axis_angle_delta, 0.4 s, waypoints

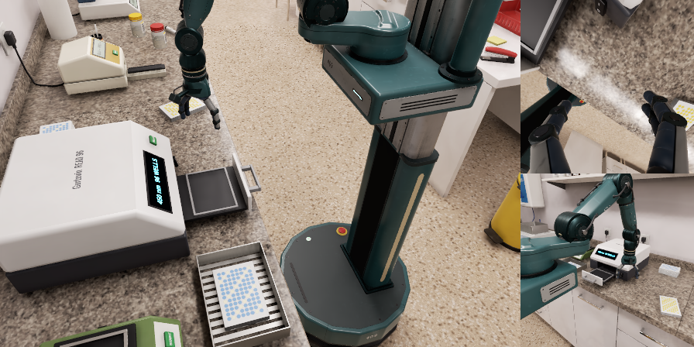R 490 -104 107, 0 0 -100, 68 -74 -1, 93, tips 0 -55 122, 10 53 124, -10 53 124. Camera 570 780 702, -20 -71 -67, -96 27 0

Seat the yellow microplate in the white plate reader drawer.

position: 1.9 -14.3 0.0; rotation: -0.02 -0.03 -1.00 15.1; gripper: 9.4; thumb: 0.0 0.0 0.0; index: 0.0 0.0 0.0; middle: 0.0 0.0 0.0
